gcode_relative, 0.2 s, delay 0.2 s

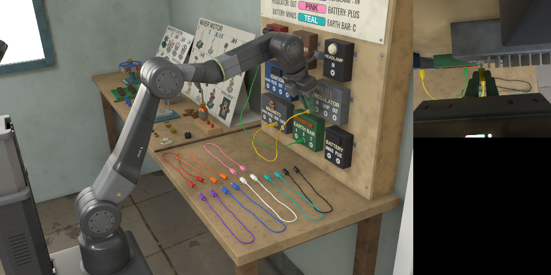R 748 -74 1042, 41 1 -91, 1 -100 0, 12. Base. Camera -46 -1096 1541, 36 83 -42, 91 -42 -6

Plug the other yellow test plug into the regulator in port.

G91 G1 X0.0 Y0.0 Z0.0 A0.0 B0.0 C0.0 S0.0
